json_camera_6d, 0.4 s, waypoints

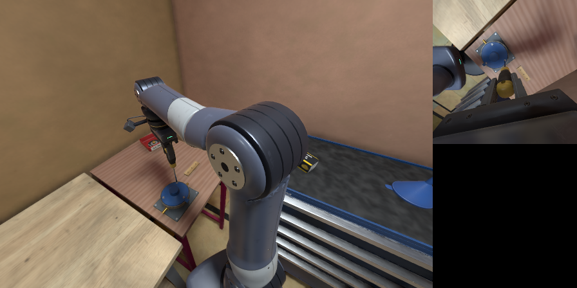R -172 33 546, 0 76 65, -63 -50 59, 31. Base. Camera 612, 0 -77 -64
{"arm": {"position": [-0.172, 0.033, 0.546], "rotation": [-0.778, 0.406, -0.480, -0.628, -0.503, 0.594], "gripper": 0.031}, "base": [0.000, 0.000, 0.000]}

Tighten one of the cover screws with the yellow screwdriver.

{"arm": {"position": [-0.172, 0.035, 0.548], "rotation": [-0.063, 0.650, -0.757, -0.998, -0.043, 0.046], "gripper": 0.021}, "base": [0.000, 0.000, 0.000]}
